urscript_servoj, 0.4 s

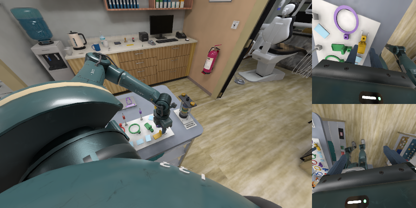R joints 134 56 -106 118 -59 98 -119, 351 -224 408, 0 0 -100, 0 -100 0, 110. L joints 85 66 -117 122 -109 65 46, 338 278 77, -1 0 -100, -25 -97 0, 35. Torso joints 483. Base. Head 46 44. Camera 86 60 595, 50 52 -69, 72 -69 0
servoj([2.3381, 0.9702, -1.8476, 2.0535, -1.0281, 1.7027, -2.0826]) # right
rq_move(0) # right
servoj([1.4881, 1.1480, -2.0368, 2.1240, -1.8956, 1.1406, 0.7986]) # left
rq_move(173) # left
set_torso([0.483])
set_base([0.000, 0.000, 0.0000])
set_head([0.8108, 0.7672])

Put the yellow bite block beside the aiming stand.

servoj([1.4429, 1.1271, -2.0443, 2.0915, -1.9322, 1.1014, 0.8358]) # left
